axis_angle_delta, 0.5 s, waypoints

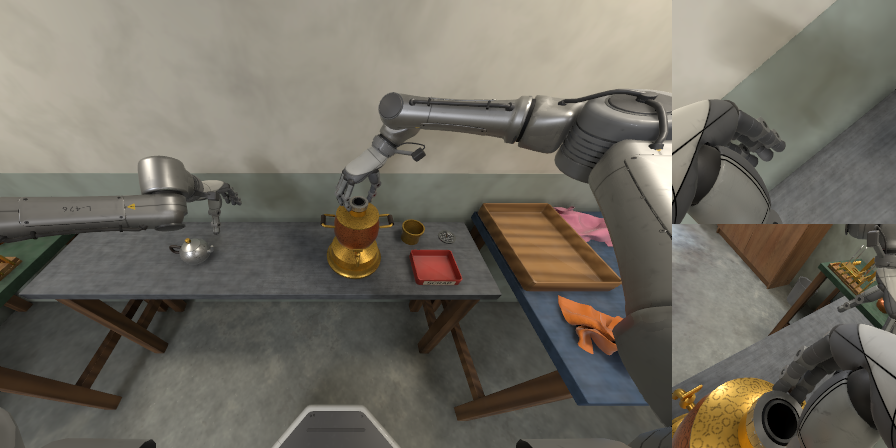R 639 -63 253, 0 -1 -100, -35 94 0, 50, tips 13 18 134, 26 84 136, 6 85 136, -11 76 131. L 637 320 202, 0 0 -100, -99 10 0, 104, tips 9 10 133, 25 -112 134, 7 -113 136, -11 -113 131. Base. Head 0 46. Camera 138 2 684, 69 0 -72, 0 -100 0

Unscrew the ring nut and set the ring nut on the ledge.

right position: 0.0 -0.2 0.0; rotation: 0.01 0.00 -1.00 44.9; gripper: 6.4; thumb: -0.1 -0.7 0.1; index: -0.1 0.7 -0.1; middle: 0.0 0.5 -0.1; ring: 0.0 1.4 0.0
left position: -0.1 -0.1 0.1; rotation: 0.94 -0.34 -0.02 0.1; thumb: 0.0 0.0 0.0; index: 0.0 0.0 0.1; middle: 0.0 0.0 0.0; ring: 0.0 0.1 0.0
base: 0.0 0.0 0.0
